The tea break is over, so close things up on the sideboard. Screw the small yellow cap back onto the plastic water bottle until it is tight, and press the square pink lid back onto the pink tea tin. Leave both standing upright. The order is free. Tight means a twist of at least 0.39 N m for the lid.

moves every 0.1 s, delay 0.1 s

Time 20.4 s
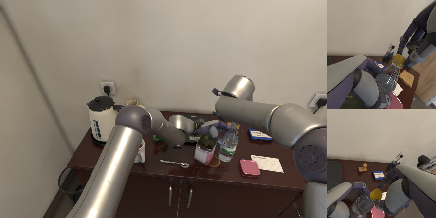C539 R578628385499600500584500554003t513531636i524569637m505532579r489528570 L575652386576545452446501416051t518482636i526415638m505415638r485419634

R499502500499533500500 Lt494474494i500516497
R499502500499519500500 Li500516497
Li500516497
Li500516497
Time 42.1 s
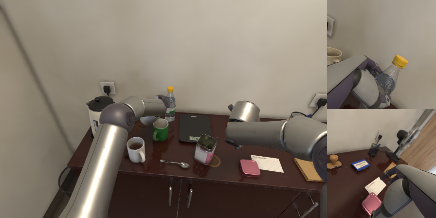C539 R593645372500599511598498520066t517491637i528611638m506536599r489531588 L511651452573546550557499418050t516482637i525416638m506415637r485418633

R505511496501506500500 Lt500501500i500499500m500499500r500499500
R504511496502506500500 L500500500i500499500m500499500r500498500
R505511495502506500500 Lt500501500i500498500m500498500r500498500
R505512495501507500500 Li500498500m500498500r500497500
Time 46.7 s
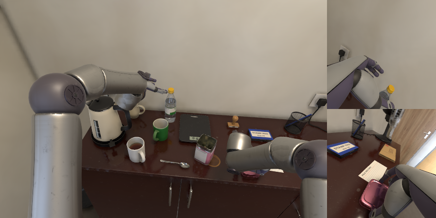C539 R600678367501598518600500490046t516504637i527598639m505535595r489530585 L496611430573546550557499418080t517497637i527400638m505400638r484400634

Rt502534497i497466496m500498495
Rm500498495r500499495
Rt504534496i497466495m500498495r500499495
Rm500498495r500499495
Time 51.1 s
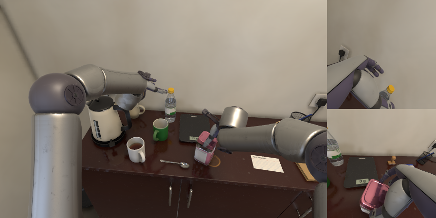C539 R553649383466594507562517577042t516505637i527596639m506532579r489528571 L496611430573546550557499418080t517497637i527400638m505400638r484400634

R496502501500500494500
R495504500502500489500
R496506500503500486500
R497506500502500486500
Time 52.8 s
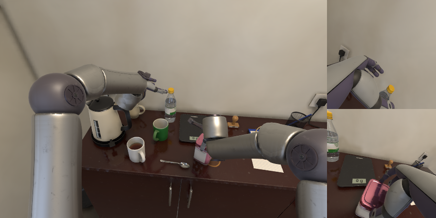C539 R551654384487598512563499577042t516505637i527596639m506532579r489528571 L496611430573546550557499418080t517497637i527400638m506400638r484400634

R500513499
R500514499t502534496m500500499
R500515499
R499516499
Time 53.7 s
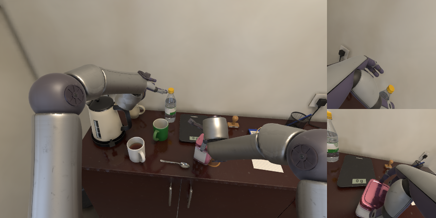C539 R552655384486598513564499577043t516504637i526595639m505532578r489528571 L496611430573546550557499418080t517497637i527400638m506400638r484400634

Rt501509500i499492500
Rt502499500i500501500
Rt502498500i500501500
Rt502498500i500501500
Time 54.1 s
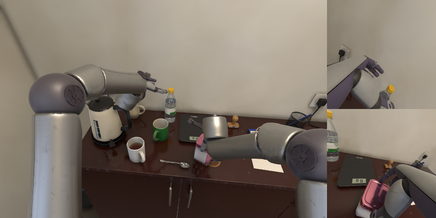C539 R551654384487598511564499577044t514504636i527597638m505532578r489528571 L496611430573546550557499418080t517497637i527400638m505400638r484400634

Rt501498500i500501500
Rt500495500i500505500m500500503r500500503
Rt500493500i501510500m500502510r500501510
Ri501507500m500502510r500501510
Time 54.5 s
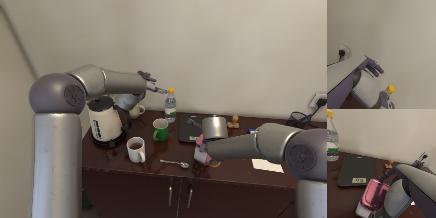C539 R551655384487598511563500577052t516498636i527601639m506532580r489528573 L496611430573546550557499418080t517497637i527400638m506400638r484400634

Rt501498500m500503510r500502510
R500498500m500503509r500502508
R500492500m500502508
R500484499m500501506r500501504
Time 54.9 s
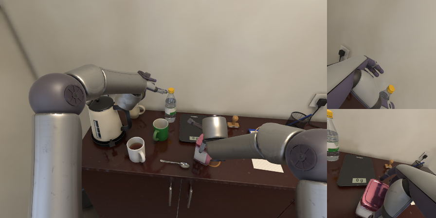C539 R551654384487599511564500577060t517495636i528607639m506536594r489530586 L496611430573546550557499418080t517497637i527400638m505400638r484400634

R500475497
R501471493
R501471485
R500475477
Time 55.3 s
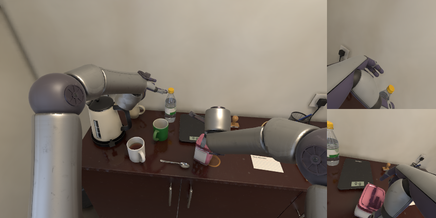C539 R552643382487598512564499577060t517495636i528607639m506536598r489531588 L496611430573546550557499418080t517497637i527400638m505400638r484400634

R500479476
R501484479
R501489484
R501493489499500500500
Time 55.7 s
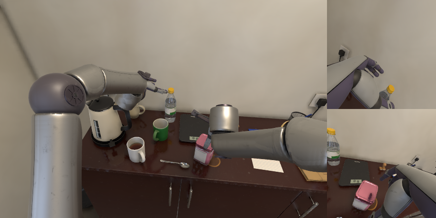C539 R552635372487598512564499577060t517495636i528607639m506536598r489531588 L496611430573546550557499418080t517497637i527400638m505400638r484400634

R500496495
hold
hold
R500501500
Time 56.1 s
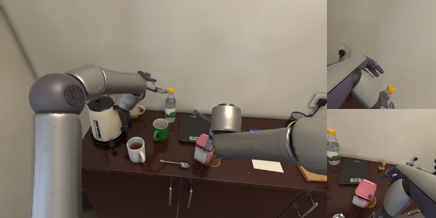C539 R552633370487599511564500577060t517495636i528607639m506536598r489531588 L496611430573546550557499418080t517497637i527400638m506400638r484400634

hold
hold
hold
hold
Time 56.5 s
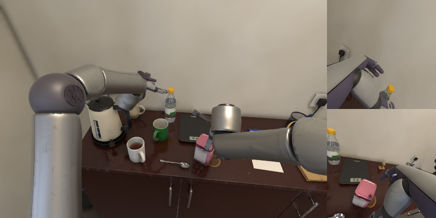C539 R552633370487599511564500577060t517495636i528607639m506536598r489531588 L496611430573546550557499418080t517497637i527400638m506400638r484400634

hold
hold
hold
hold
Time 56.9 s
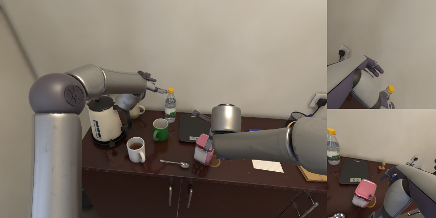C539 R552633370487599511564500577060t517495636i528607639m506536598r489531588 L496611430573546550557499418080t517497637i527400638m506400638r484400634

done
